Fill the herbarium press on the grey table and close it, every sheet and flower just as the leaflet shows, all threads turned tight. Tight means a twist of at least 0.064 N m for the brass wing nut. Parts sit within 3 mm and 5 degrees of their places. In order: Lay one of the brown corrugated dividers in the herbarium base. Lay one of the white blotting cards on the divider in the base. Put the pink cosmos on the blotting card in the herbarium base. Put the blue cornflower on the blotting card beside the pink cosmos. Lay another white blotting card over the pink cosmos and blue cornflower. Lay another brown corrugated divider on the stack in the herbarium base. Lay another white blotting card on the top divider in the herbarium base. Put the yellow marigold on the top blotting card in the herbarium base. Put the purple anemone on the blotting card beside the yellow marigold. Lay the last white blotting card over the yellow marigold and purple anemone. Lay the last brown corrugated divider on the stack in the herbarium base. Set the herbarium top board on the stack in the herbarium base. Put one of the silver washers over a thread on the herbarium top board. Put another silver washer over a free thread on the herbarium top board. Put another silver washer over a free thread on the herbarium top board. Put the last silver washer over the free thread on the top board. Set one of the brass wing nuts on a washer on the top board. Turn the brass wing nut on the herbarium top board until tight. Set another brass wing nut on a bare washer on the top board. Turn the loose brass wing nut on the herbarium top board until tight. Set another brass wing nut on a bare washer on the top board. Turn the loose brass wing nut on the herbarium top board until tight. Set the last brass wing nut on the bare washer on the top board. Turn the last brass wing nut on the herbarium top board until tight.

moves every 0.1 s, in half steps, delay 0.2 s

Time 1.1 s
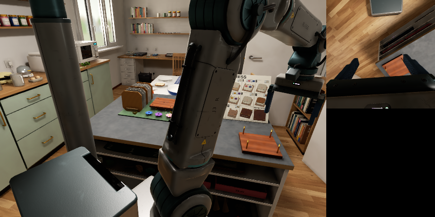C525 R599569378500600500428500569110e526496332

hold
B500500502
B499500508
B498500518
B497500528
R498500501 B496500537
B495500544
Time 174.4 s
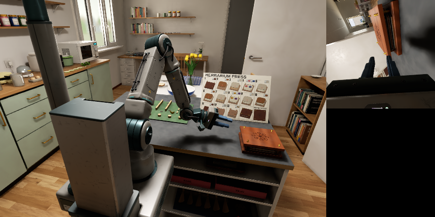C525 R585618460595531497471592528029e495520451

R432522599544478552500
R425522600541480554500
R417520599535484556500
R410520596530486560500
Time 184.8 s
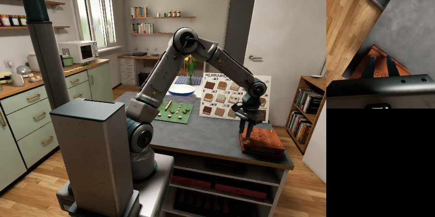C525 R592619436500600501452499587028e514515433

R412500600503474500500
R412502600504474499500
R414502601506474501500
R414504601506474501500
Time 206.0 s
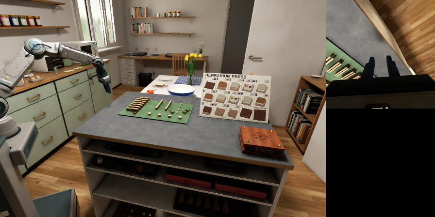C525 R404615570516598513437500577029e321531525

B546496415
B545496417
B543497422
B541497426
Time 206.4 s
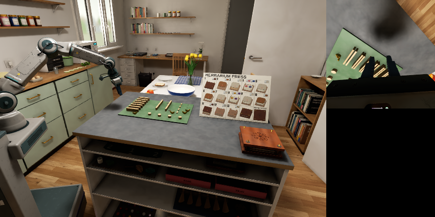C525 R428615558519598509457500590029e337531534

B538497430
B535497436
B531498445
B526498455
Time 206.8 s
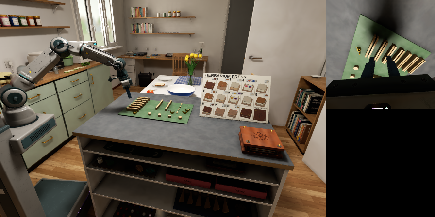C525 R445615543520598505477500597029e351531539

R498500501 B520499465
B514499473
R498498501 B508499484
R498498504 B505499492
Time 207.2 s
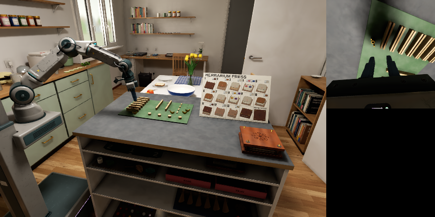C525 R454615533521598502490500599029e359531541

B510499497
R500500500 B523499498
B538499499
B551500503
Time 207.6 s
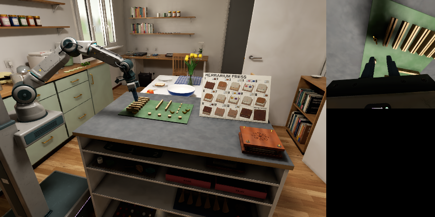C525 R456615532521598502492500600029e361531544

B559500505
B564500504
B564500503
B560500503
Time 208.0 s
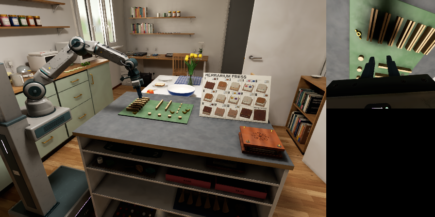C525 R463615552521598502493500600029e368531565

B551501503
B540501503
B526501503
B512501502
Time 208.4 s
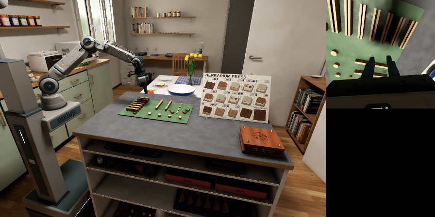C525 R469615574521598501493500600029e375531586

hold
hold
hold
hold
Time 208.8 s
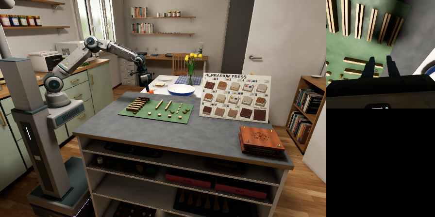C525 R470615580521598502492500600029e375531590

hold
hold
hold
hold
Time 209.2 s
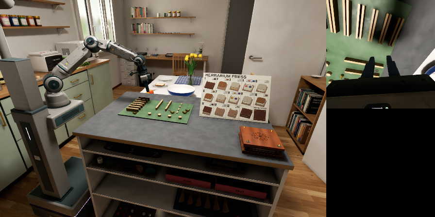C525 R470615579521598502493500600029e375531589

R536516498496512485500 B500500500
R575534496493524468500
R615552495492534450500
R634556494492540440500
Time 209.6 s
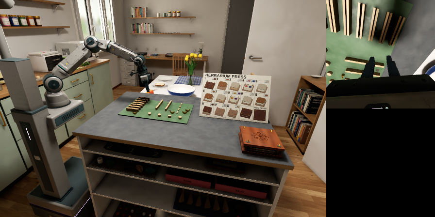C525 R475617578527596499498502600029e377535592

R624552491494536442500
R599542495496528452500
R556520498500516470500
R521506501
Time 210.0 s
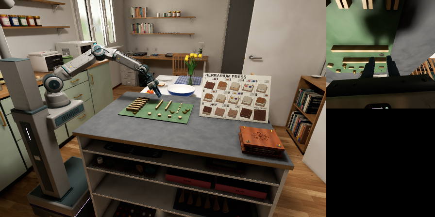C525 R499628577558580484524503597029e384553600

R504496502
hold
R502502499499500498496
R508510494
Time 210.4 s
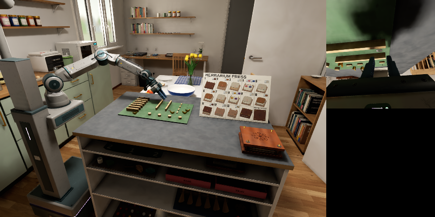C525 R504629577564575481528500596029e385556601

R517522489
R523530487
R524532489
R521526491
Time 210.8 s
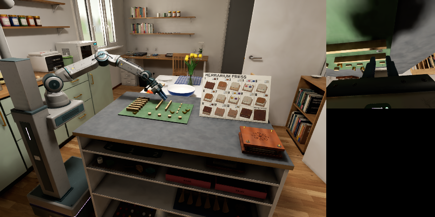C525 R506632576564574481528500596025e387560599

R518520494
R510512497
hold
hold
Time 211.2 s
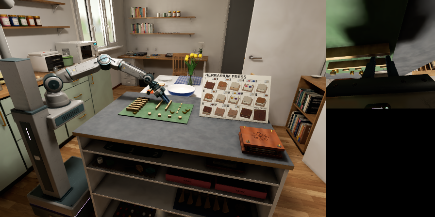C525 R511637574564574481528500596025e391565597

hold
R500502500502500499487
hold
hold
hold
